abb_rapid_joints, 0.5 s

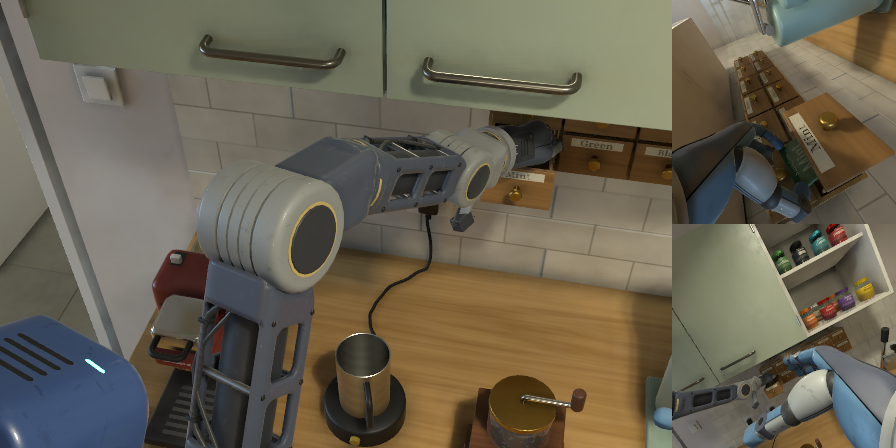R joints 26 -5 4 116 89 88 -32, 557 -48 647, -21 97 -14, 97 23 12, 81, tips 13 -10 103, 18 89 104, 3 90 105, -11 90 102. L joints 43 24 21 99 -12 -12 -66, 790 430 452, 46 74 -48, -87 49 -7, 35, tips 13 -7 96, 13 -71 96, 5 -38 52, -9 -36 47. Torso joints 728. Camera 131 -263 1210, 34 63 -70, 86 -51 -5
T_ROB_R: MoveAbsJ [26.4,-4.8,3.9,115.9,88.9,87.6,-31.8], vmax, fine, tool0;
T_ROB_R: g_MoveTo 80.6;
T_ROB_R: Set_thumb [12.5,-10.3,103.3];
T_ROB_R: Set_index [17.8,89.0,104.3];
T_ROB_R: Set_middle [3.3,89.6,105.3];
T_ROB_R: Set_ring [-10.6,89.9,102.2];
T_ROB_L: MoveAbsJ [43.4,24.0,21.1,99.4,-12.0,-11.6,-66.4], vmax, fine, tool0;
T_ROB_L: g_MoveTo 35.1;
T_ROB_L: Set_thumb [13.5,-6.7,95.6];
T_ROB_L: Set_index [12.9,-71.3,96.0];
T_ROB_L: Set_middle [5.2,-37.5,52.5];
T_ROB_L: Set_ring [-8.7,-35.9,46.6];
Set_torso [727.7];

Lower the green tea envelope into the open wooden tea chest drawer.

T_ROB_L: MoveAbsJ [48.6,25.6,27.3,97.9,-15.1,-7.2,-63.7], vmax, fine, tool0;
T_ROB_L: g_MoveTo 20.4;
T_ROB_L: Set_thumb [13.2,-18.6,94.2];
T_ROB_L: Set_index [14.0,-60.1,93.8];
T_ROB_L: Set_middle [5.2,-37.5,52.4];
T_ROB_L: Set_ring [-8.7,-35.9,46.5];
